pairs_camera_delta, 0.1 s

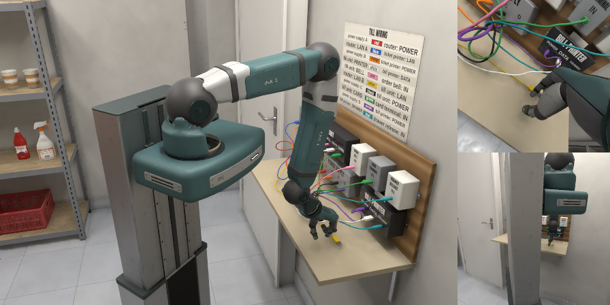R 296 262 1203, 0 85 52, 97 -14 22, 13, tips 15 27 124, 15 67 126, 6 43 74. Base. Camera 1664, -3 -91 -41

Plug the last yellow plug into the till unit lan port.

position x=+5 y=+0 z=+1 rotation rx=-0.1 ry=+0.1 rz=+0.0 grip=+1 thumb thumb_x=+0 thumb_y=+0 thumb_z=+0 index index_x=+0 index_y=+1 index_z=+0 middle middle_x=+0 middle_y=+0 middle_z=+0 | base forward=+0 left=+0 turn_left=+0.0
